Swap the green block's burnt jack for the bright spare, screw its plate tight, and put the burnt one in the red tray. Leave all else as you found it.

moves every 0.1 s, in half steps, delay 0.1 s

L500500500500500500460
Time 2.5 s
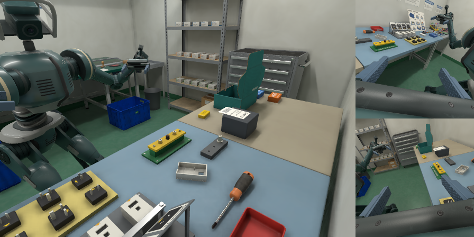C525 R396534361567525570573497431110e319581342 L442550500494521402400500506110e391583579

L500498498501502498460
L500496492502504491460
L501492485502508485460
L501486477505512478460
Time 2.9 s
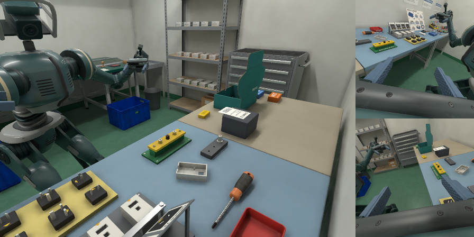C525 R396534361567525570573497431110e319581342 L442549499493522403400504508086e392583579

L499482471507516471465
L499482469506518468500
L501482469506518468500
L500482467508516467500
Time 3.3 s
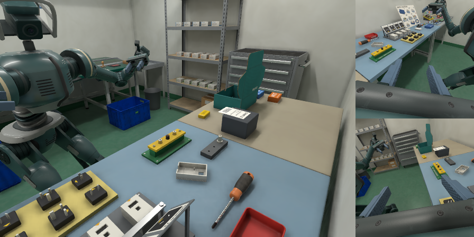C525 R396534361567525570573497431110e319581342 L442546493487529405405525521050e400578578

L500482467508516467500
L501482469506518468500
L503482470506518468500
L501482469508518467500
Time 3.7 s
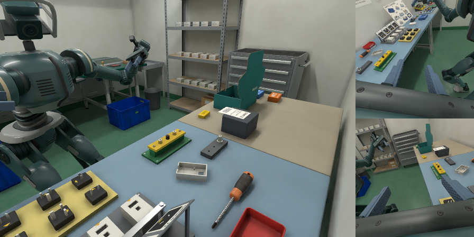C525 R396534361567525570573497431110e319581342 L442542486482538409418546535046e411574572

L501482469507516469500
L501482471507516469500
L503482470506518468500
L503482468508518467500
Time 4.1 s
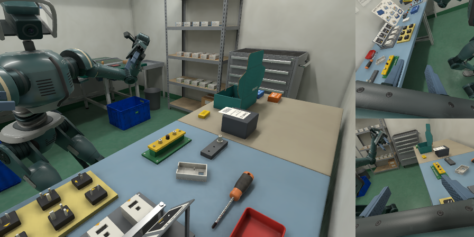C525 R396534361567525570573497431110e319581342 L442538480481546413434559546046e421570565

L503482468508518467500
L501482469506518468500
L503482470507516469500
L505482470507516469500
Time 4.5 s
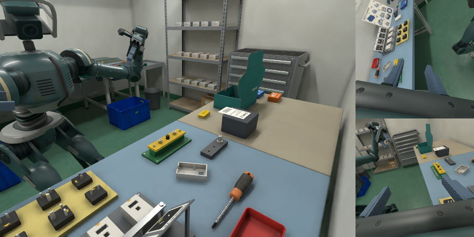C525 R396534361567525570573497431110e319581342 L443534472482557420460571559046e429564556

L504482468506518468500
L503482468506518468500
L503480470508518467500
L504480468506518468500
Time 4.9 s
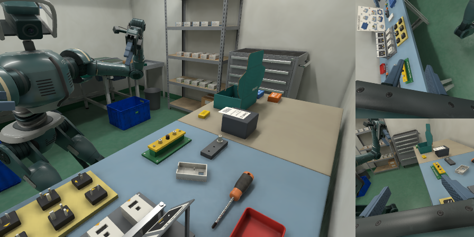C525 R396534361567525570573497431110e319581342 L444530465487565425486574566046e435557547

L504482468506516468500e512458483
L503484472507516469500e509456487
L503484479504512476500
L502490483504510483500
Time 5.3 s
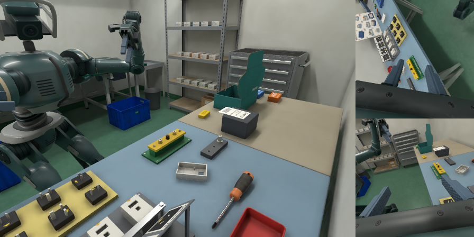C525 R396534361567525570573497431110e319582342 L445526460493570429510571570046e438548541

L502494491
hold
L500500500500500498500
hold
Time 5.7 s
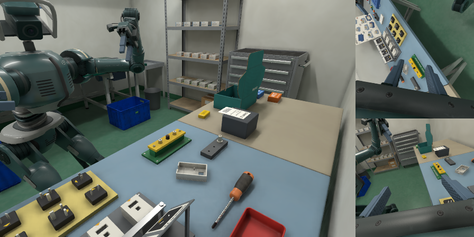C525 R396534361567525570573497431110e319582342 L445525457495572431518569570046e439546539

L500500500500500500500
R500494500e500494502 L500494500e500494500
R500482500e500482502 L500482500e500482500
R500466500e500466500 L500466500e500466500
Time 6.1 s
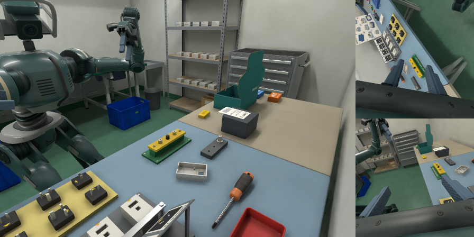C525 R396533361567525570573497431110e319581342 L445524457495572431519569570046e439545539

R500454500e500454498 L500454500e500456498
R500446500e501448496 L500446500e501448498
R500452500e500452498 L500452500e500452500
R500456500e500456500 L500456500e500456500
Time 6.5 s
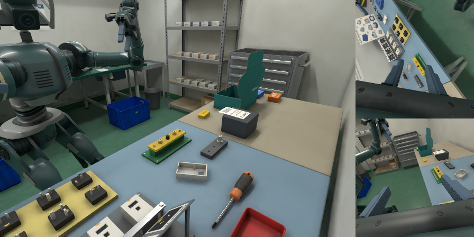C525 R396523361567525570573497431110e319572341 L445513457495572431519569570046e440536538

R500458500e500458500 L500460500e500460500
R500466500e499466504 L500466500e499466502
R500482500e498480507 L500482500e499480504
hold
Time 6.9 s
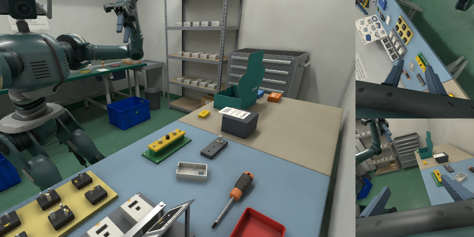C525 R396515361567525570573497431110e319563341 L445505457495572431519569570046e439527538

hold
hold
hold
hold
B503501497
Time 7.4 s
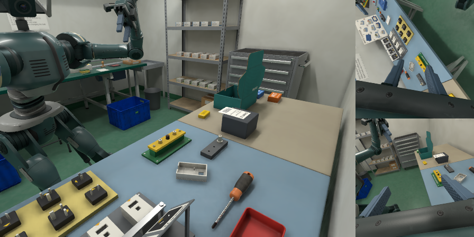C525 R396515361567525570573497431110e319562342 L445505457495572431519569570046e439526539

B511504491
B523507483
B533510475
B542513468
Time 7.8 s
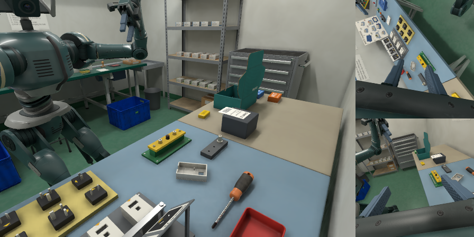C525 R397515360569525568571497429110e320562343 L449505455494572431521569570046e446526536

B550515462
B556517458
B560518454
B563518452
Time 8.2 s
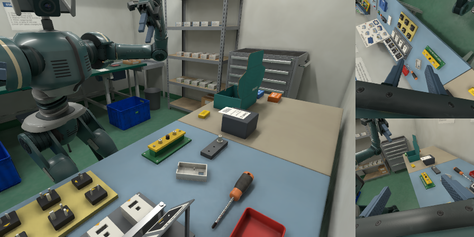C525 R409515353577525559561497421110e329562345 L472505440485572432529569567046e475526524

B565518451
B564518451
B560517454
B555516458
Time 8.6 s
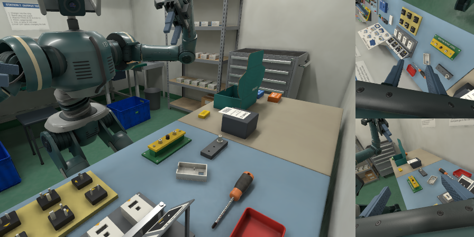C525 R419515344584525548550497414110e340562347 L494506422476572435538569562046e511526502

B548514462
B541512468
B532510475
B522507483
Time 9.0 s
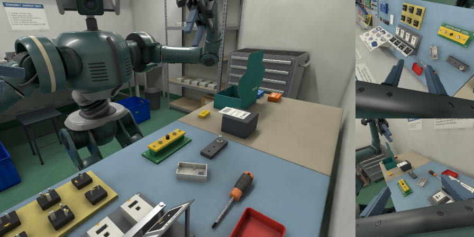C525 R428515334589525537539497408110e348562347 L511505402468572439545569557046e536526481

B511504491
hold
hold
hold
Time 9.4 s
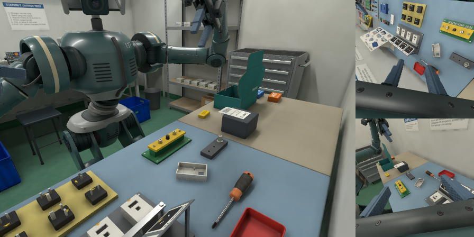C525 R429515332590525535537497407110e351562347 L514505398467572439547569556046e543526474

hold
hold
R512506499500500500460
R531516499499500502460
R555528497497498503460
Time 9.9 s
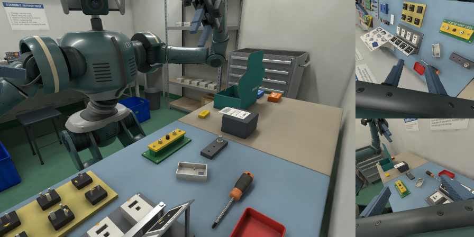C525 R430515332590525535537497407107e351562347 L514505399467572439547569556046e543526475

R573538494497498503460
R583546494497500503463
R589548493495500503500
R591548492495500505500
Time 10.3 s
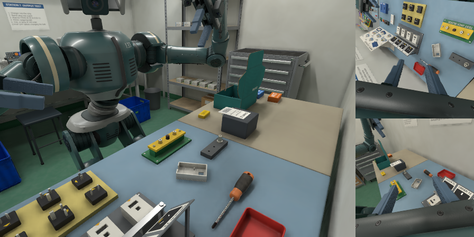C525 R442521331589527536538496408075e352560344 L514505398467572439547568556046e543526475

R591548492495500505500
R593548492495500503500
R593548492495500503500
R593550494495498505500
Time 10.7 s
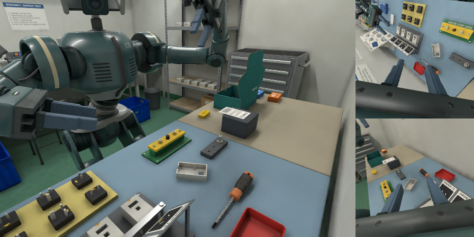C525 R465533329588532535539494408052e359555338 L514505398467572439547568556046e543526475

R590548498494498508500
R581546505486498512500
R572546509482496517500
R567544512479494522500
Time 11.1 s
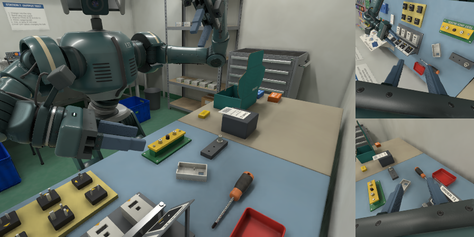C525 R484543329585540535542491409052e375558333 L514505398467572439547568556046e543526475

R562544516477492524500
R560542518475492525500
R560542518473492525500
R560544518473492525500
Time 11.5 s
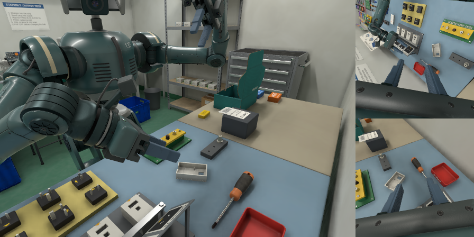C525 R498553332575559531549484414052e392556330 L514505398467572439547568556046e543526475

R560544516475494525500
R560542516475494525500
R559540514475492525500
R561540514475492525500
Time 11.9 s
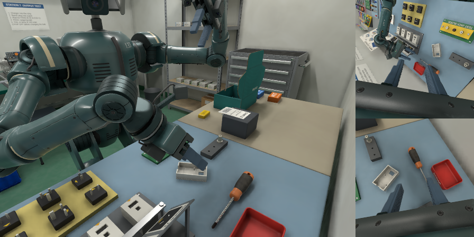C525 R511562335560577522557478421052e410552331 L514505398467572439547568556046e543526475

R560540516475492523500
R557538515475492523500
R557538513475492523500
R557536513477492522500
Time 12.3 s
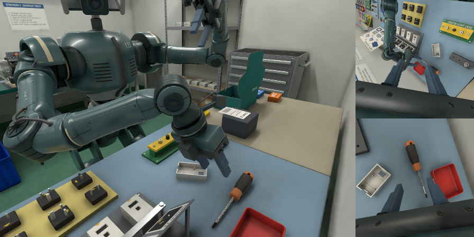C525 R524571338543590509566476429052e429546336 L514505398467572439547568556046e543526475

R553534514479494522500
R539524509483496516500
R526514504488496509500
R511508501
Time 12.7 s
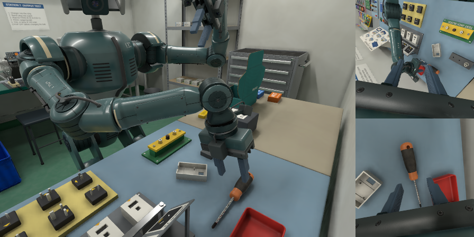C525 R535578341529596498573476435052e446539347 L514505398467572439547568556046e543526475

R502502501498500500500
hold
hold
R502508501504500499488
